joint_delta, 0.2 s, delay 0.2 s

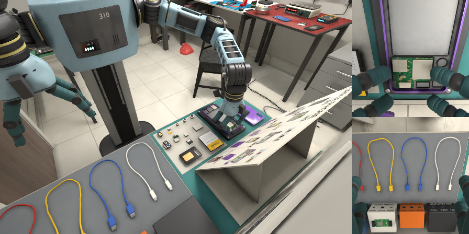R joints 122 46 -102 98 -67 98 141, 464 -198 1046, 0 0 -100, 0 100 0, 112, tips 19 -66 131, 19 66 131, -19 66 131, -19 -66 131. L joints 65 49 -72 85 -110 82 123, 549 282 790, 10 0 -99, 1 100 0, 38, tips 19 27 112, 19 -27 112, -19 -27 111, -19 27 111. Torso joints 622. Base. Camera 809 -123 1297, -59 37 -71, 56 83 -3

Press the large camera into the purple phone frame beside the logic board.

R499501499502499498500500 L488557484678494517624482t500491498i500509498m500510498r500490498 T501 B500500500
